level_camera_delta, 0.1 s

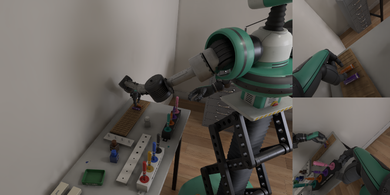R 280 736 1146, -71 29 -64, -52 40 76, 27, tips 15 26 124, 24 68 125, 6 67 125, -10 40 66, -22 39 60. L -57 800 1196, 1 100 0, -39 0 -92, 11, tips 15 -29 124, 15 -65 126, 6 -44 74, -10 -40 66, -21 -39 60. Base. Camera 840, 0 54 84, 100 0 0

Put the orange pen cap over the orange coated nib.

R500500500500500500501t500499500i500500500r500500500l500500500 L502514503500500501501t500499500i500500499m500500500r500500500l500500499 B500500500
